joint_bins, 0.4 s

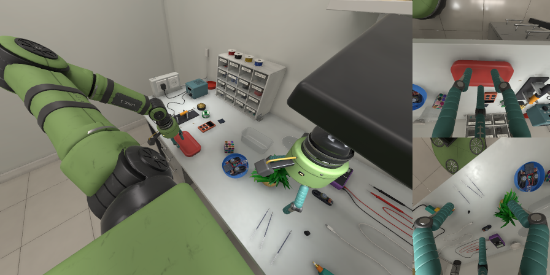R joints 99 7 -79 105 -78 99 -79, 345 55 247, 0 0 -100, 0 100 0, 102. L joints 35 120 -75 122 -94 33 -140, 269 513 70, 25 5 -97, -48 87 -7, 42. Torso joints 674. Camera 99 63 584, 42 54 -73, 79 -61 0

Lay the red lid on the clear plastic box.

128 128 128 128 128 128 128 255 126 125 125 126 122 124 132 104 128
